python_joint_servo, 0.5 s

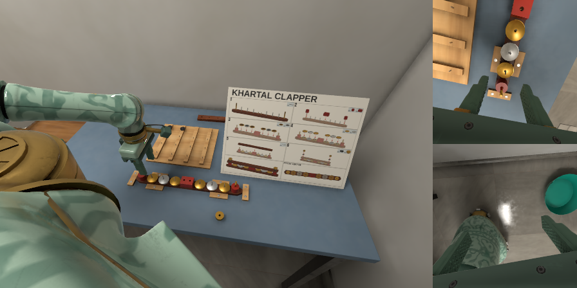R joints 34 -5 116 116 115 120 63, 47 -493 764, -1 0 -100, -72 -69 1, 110. L joints 89 107 -110 127 98 -81 -11, 246 478 918, 0 1 -100, -83 -56 -1, 51. Torso joints 363. Base. Head 43 46. Camera 116 55 1401, 51 48 -72, 68 -73 0
right.servo_j([0.593, -0.083, 2.032, 2.019, 2.010, 2.099, 1.100])
right.gripper.move(0.110)
left.servo_j([1.559, 1.873, -1.919, 2.210, 1.702, -1.407, -0.184])
left.gripper.move(0.051)
torso.move(0.363)
base.move(0.000, 0.000, 0.000)
head.move(0.752, 0.798)

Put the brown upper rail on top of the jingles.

right.servo_j([0.592, -0.080, 2.032, 2.014, 2.010, 2.099, 1.100])
left.servo_j([1.558, 1.874, -1.919, 2.217, 1.699, -1.409, -0.177])
base.move(0.033, 0.035, -0.107)
head.move(0.750, 0.798)
